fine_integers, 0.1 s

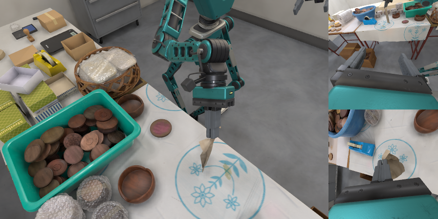R 550 -607 192, 46 -45 -77, -89 -27 -37, 2. L 445 86 233, 23 -90 -36, -93 -10 -35, 94. Camera 742 -879 673, -54 37 -76, 65 75 -10
55048,-60707,19208,22234,-18629,10505,198,44471,8612,23311,14756,-16868,13627,9400

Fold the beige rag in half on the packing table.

60015,-59962,19067,22428,-18966,11535,0,44470,8619,23325,14750,-16871,13627,9400
